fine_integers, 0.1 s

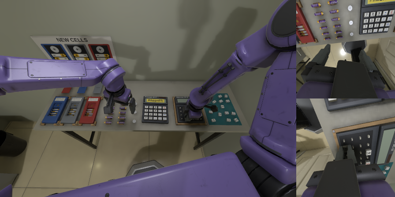R 352 -291 39, 0 0 -100, 98 -21 0, 15. L 408 44 182, 0 0 -100, -50 -87 0, 94. Base. Camera 119 -14 649, 55 -12 -83, -21 -98 0
35201,-29142,3912,-24453,-19696,38,1471,40765,4419,18174,30316,-8147,-28,9400,0,0,0

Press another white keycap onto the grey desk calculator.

35216,-29144,3799,-24443,-19678,52,2971,40814,4394,18168,30318,-8146,-35,9400,1,1,0
